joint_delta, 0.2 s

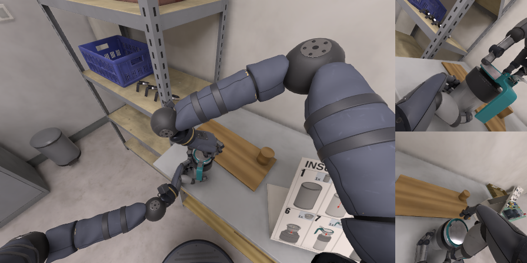R joints 106 3 -114 102 -83 102 -8, 430 -40 166, 0 0 -100, 21 -98 0, 83, tips 15 -2 124, 24 95 126, 6 96 126, -10 40 66, -21 40 59. L joints 20 37 -75 109 118 32 0, 428 -33 50, 24 -95 -20, -97 -24 0, 63, tips 15 -9 124, 21 -86 125, 4 -87 125, -12 -86 121, -27 -82 109. Torso joints 756. Camera 129 -4 616, 67 -3 -74, -5 -100 0

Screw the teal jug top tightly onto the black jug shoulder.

R493498495497495495504501t500499500m500500500r500500500l500500500 L500500500500502500501485t504453486i499527496m501516497r500507500l500500500
